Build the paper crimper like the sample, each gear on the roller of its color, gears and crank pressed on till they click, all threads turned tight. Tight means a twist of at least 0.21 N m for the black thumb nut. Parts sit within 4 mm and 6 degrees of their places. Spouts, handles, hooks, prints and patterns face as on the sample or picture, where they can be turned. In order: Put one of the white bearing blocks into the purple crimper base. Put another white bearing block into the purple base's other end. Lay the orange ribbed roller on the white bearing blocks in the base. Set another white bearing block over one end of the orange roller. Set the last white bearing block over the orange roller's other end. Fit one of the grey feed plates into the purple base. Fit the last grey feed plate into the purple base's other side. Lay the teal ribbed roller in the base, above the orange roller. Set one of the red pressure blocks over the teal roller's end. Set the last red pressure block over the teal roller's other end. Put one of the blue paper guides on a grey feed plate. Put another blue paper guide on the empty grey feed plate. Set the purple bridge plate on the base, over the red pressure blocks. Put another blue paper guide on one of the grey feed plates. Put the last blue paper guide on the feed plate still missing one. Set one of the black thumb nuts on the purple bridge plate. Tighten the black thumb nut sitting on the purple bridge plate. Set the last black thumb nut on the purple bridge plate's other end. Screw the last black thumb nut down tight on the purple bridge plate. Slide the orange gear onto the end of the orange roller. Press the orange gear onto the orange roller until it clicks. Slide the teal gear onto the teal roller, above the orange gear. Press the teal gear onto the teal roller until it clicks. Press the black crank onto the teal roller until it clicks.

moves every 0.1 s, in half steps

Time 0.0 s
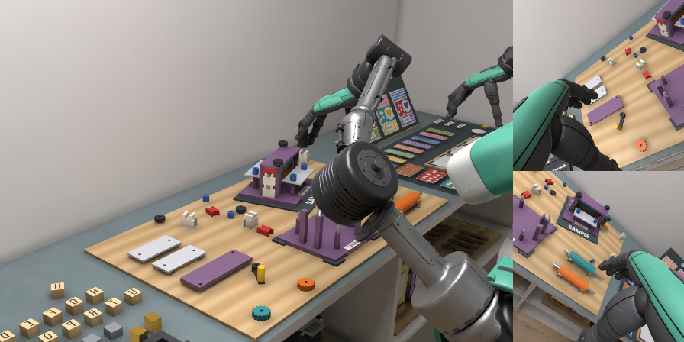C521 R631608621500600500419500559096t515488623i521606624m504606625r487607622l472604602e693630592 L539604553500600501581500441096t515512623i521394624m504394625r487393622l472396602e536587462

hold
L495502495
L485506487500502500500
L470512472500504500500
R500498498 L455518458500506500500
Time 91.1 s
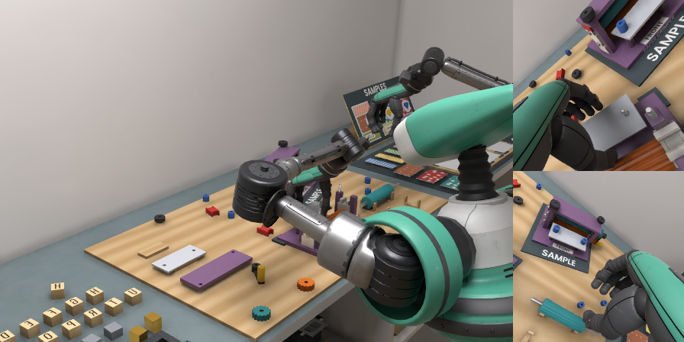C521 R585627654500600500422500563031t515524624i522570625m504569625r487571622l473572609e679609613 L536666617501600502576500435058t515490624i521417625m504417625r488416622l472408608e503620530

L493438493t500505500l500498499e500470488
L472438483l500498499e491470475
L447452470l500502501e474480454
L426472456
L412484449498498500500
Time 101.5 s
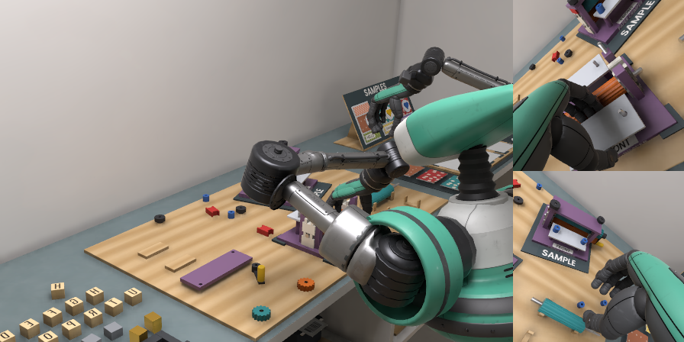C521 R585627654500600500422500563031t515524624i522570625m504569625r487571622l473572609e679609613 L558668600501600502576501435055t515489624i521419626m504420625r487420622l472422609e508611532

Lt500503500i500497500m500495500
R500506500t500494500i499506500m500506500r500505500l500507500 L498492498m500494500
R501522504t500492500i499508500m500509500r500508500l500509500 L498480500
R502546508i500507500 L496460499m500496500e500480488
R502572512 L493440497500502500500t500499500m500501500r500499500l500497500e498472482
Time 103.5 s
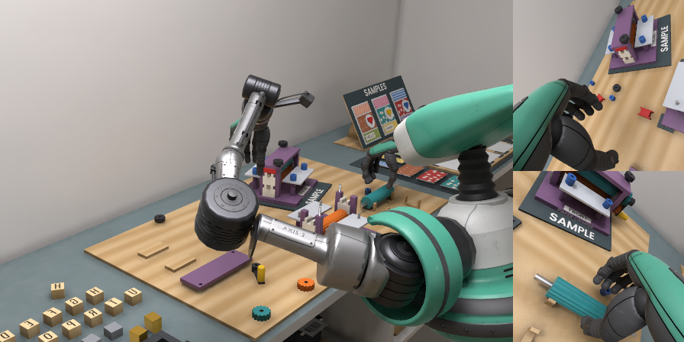C521 R586666660501600499422501563047t515516624i521578625m504578625r487579622l473580609e684621614 L500629593501600501521501402060t515490624i521416626m504415625r487416621l472414609e489614492

L489494498500504500500
hold
hold
hold
R500508500
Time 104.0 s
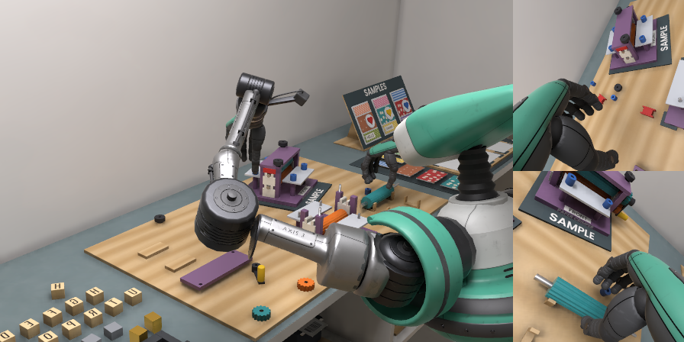C521 R586666660501600499423501563047t515516624i521578625m504578625r487579622l473580609e684621614 L499628593501600501519501402060t515490624i521416626m504415625r487416621l472414609e489614492

R500520500
R500534500502500502500
R500540500t500503500i500497500m500497500r500497500l499496500
R502536500t500506500i500495500m500495500r500494500l499494500
R502528500i500495500m500495500l500494500
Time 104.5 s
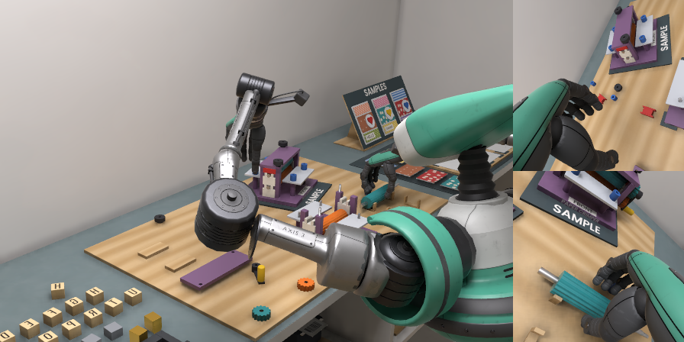C521 R586674661500600500422500563042t515518624i521575625m504576625r487576622l472577609e684623614 L499628593501600501519500402060t515490624i521416626m504415625r487416621l472414609e489614492

R500514500i500495500m500495500r500494499l500494500
Rt500503500i500495500m500495500r500494499l500494500
Rt500503500i500495500m500495500r500494500l500494500
Rt500503500i500495500m500495500l500495500
Rt500500501i499500500m500499500r500501500l500495500
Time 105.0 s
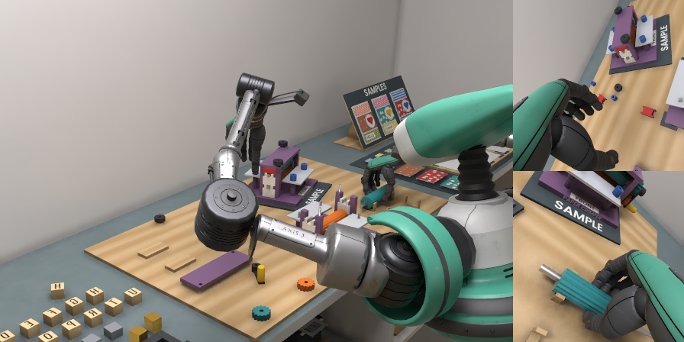C521 R586675661500600500422500563031t515523624i521569626m504569626r487568622l472568609e684623614 L499628593501600501519500402060t515490624i521416626m504415625r487416621l472414609e489614492

R502500498t501509498i500495499m500498499r500498499l500498500
R502498498t502520495i499490497m500495498r500497499
R502484500t502528491i500485496m500492497
R500466500t502526492r501496499
R497438496500502500500t502527491i500483495m500490497r501495499l500498500
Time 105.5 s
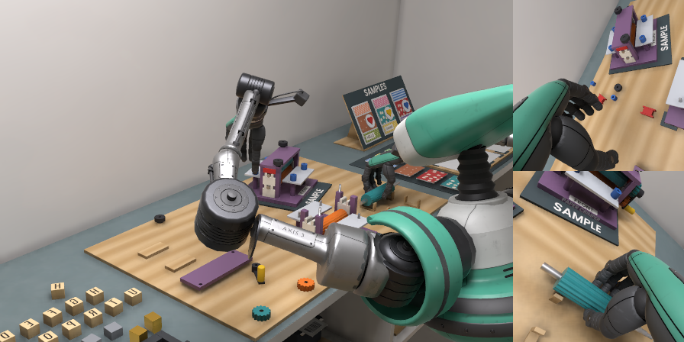C521 R586673661500600500422500563028t516526624i521568625m504569625r487569622l473566609e684623614 L499628593501600501519500402060t515490624i521416626m504415625r487416621l472414609e489614492

R494418489i499483495
R479412468e487466499
R462420447
R449430429
R443436422
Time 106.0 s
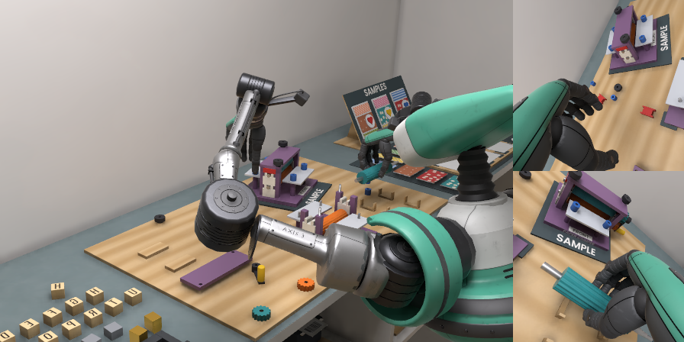C521 R579653651500600500423500564027t516525624i521568625m504568625r488567621l473564609e680616615 L499628593501600501519500402060t515490624i521416626m504415625r487416621l472414609e489615492

R440442416
R439446415e452456504
R437456411e449448498
R436466409498500500500
R433480406
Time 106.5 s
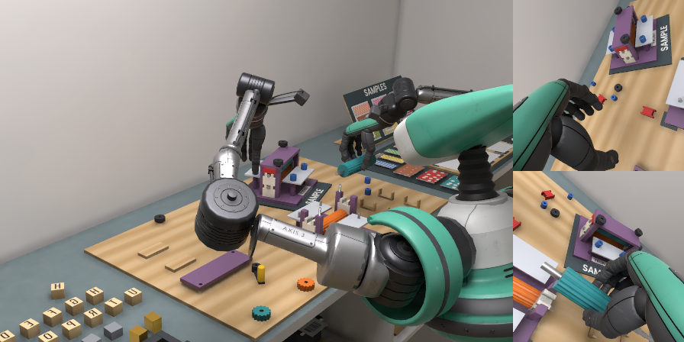C521 R563641630501600500423500564027t516525624i521568625m504568625r488567621l473564609e667604615 L499628593501600501519500402060t515490624i521416626m504415625r487416621l472414609e489614492

R432488406
R434496409e429462490
R442504418e434466487
R456526438e449482492
R473548461t500527490r500497499e464500501
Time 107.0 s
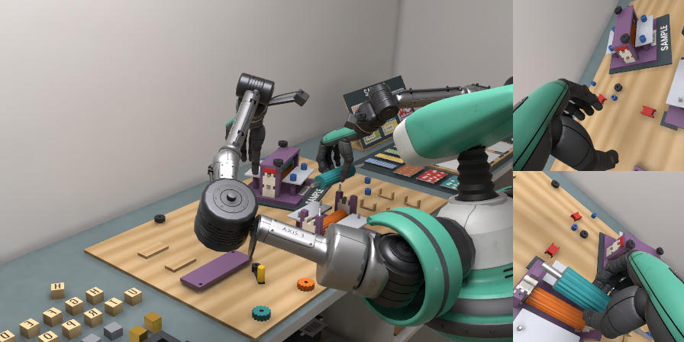C521 R548642608501600500423500564027t516525624i521568625m504568625r488567621l473564609e650596614 L499628592501600501519500402060t515490624i521416626m504415625r487416621l472414609e489615492

R488554482e483508506
R497542495
R502524500
hold
hold
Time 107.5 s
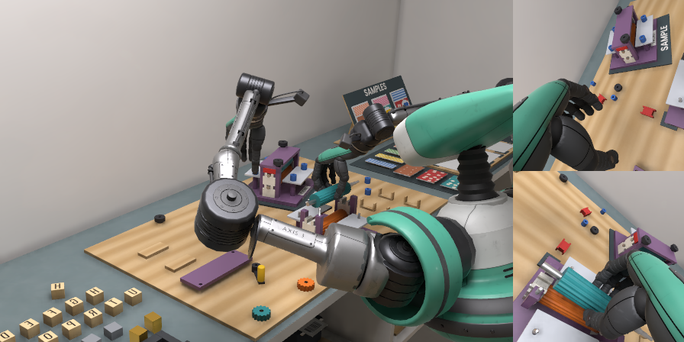C521 R546651607500600500423500564027t516525624i521568625m504568625r487567621l473564609e648598615 L499628593501600501519500402060t515490624i521416626m504415625r487416621l472414609e489614492

hold
R500500500502498500500
R500502500502496498500
R500504498504494497500
R500506498
R502510498502496500500
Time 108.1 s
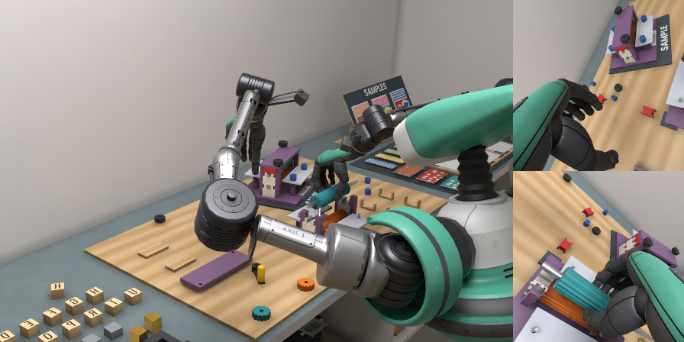C521 R546652606502600502421500562027t516525624i521568625m504568625r487567621l473564609e647598615 L499628593501600501519500402060t515490624i521416626m504415625r487416621l472414609e489614492

R502510500
R500510500t499527491
R500508500
R500508500
R500508500
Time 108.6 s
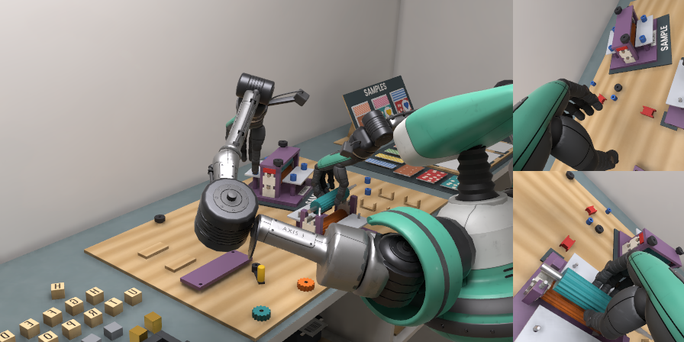C521 R546655607502600502421500561027t515525624i521568625m504568625r487568621l473564609e647599615 L499628593501600501519500402060t515490624i521416626m504415625r487416621l472414609e489614492

R500510500
R502510498
R502510498
R500510500
R500510500
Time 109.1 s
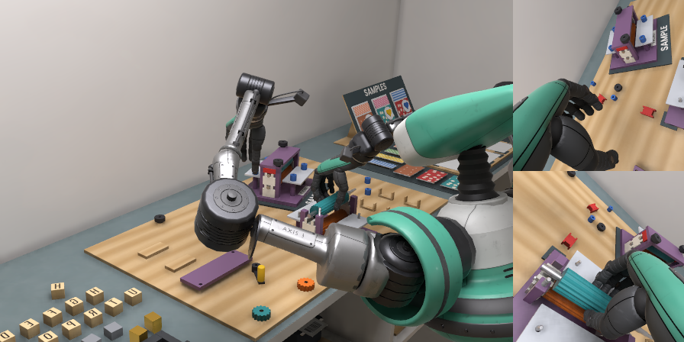C521 R546658607502600502421500561027t515525624i521568625m504568625r487568621l473564609e647600616 L499628593501600501519500402060t515490624i521416626m504415625r487416621l472414609e489614492

R500510500
R502508500
R502508500
R500508500
R500510500
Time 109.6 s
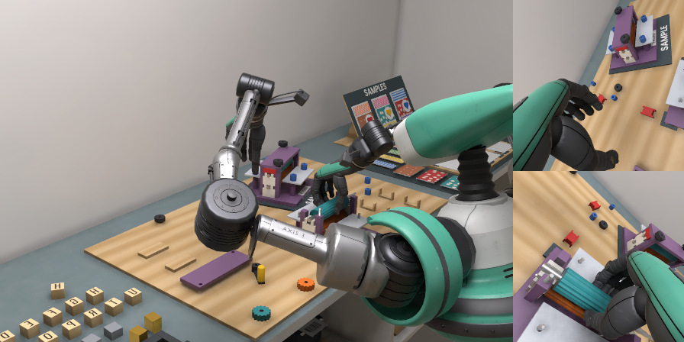C521 R546661607502600502421500561027t515525624i521568625m504568625r487568621l473564609e646601617 L499628593501600501519500402060t515490624i521416626m504415625r487416621l472414609e489614492

R500508498
hold
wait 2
R500500500t500514496i500492498m500495498r500499500
Rt500499500i500499500m500499500r500499500
Ri500501500m500501500r500501500l500501500
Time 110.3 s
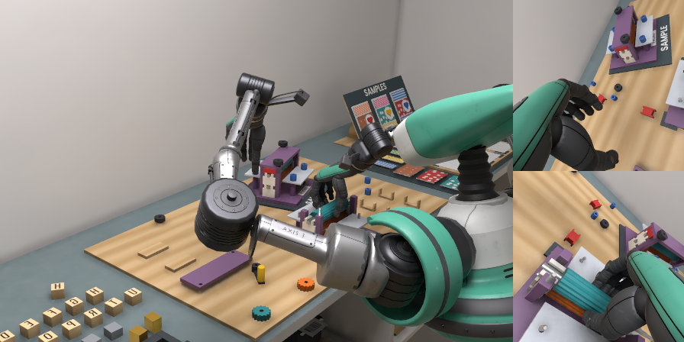C521 R546662607502600502421500561030t515523624i521568625m504568626r487568621l473564609e646602617 L499628593501600501519500402060t515490624i521416626m504415625r487416621l472414609e489614492

Rt500499500i500502500m500502500r500502500l500502500
Rt500499500i500502500m500503500r500503500l500503500
R502500500t500498500i500503500m500503500r500503500l500504500
Rt500493500i500507500m500507500r500507500l500512500
Rt500495500i500506500l500512500
R500500500m500504500
